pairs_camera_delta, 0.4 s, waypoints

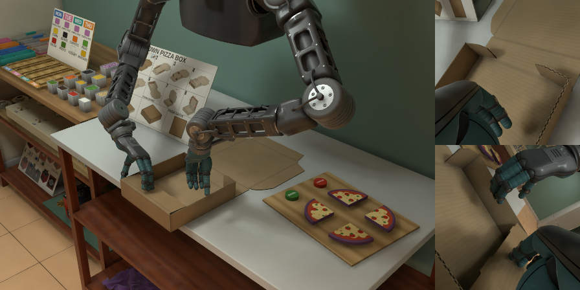R -244 113 1590, -9 99 11, 80 14 -58, 96, tips 15 -10 123, 21 106 124, 4 106 125, -13 105 121. L -43 123 1534, 4 99 16, 26 14 -95, 72, tips 15 6 125, 21 -83 125, 4 -80 125, -12 -81 121. Base. Camera 1793, 0 -87 -49

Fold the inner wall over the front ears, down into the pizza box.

R: position x=+0 y=+3 z=+3 rotation rx=+0.8 ry=-0.2 rz=+0.6 grip=-10 thumb thumb_x=+1 thumb_y=+3 thumb_z=+1 index index_x=+1 index_y=+1 index_z=-1 middle middle_x=+1 middle_y=-6 middle_z=+1 | L: position x=-11 y=-8 z=-10 rotation rx=+1.3 ry=-16.1 rz=-5.3 grip=-13 thumb thumb_x=+0 thumb_y=-13 thumb_z=+0 index index_x=+0 index_y=+4 index_z=+0 middle middle_x=+0 middle_y=+2 middle_z=+0 ring ring_x=+0 ring_y=+2 ring_z=+0 | base forward=+0 left=+0 turn_left=+0.0
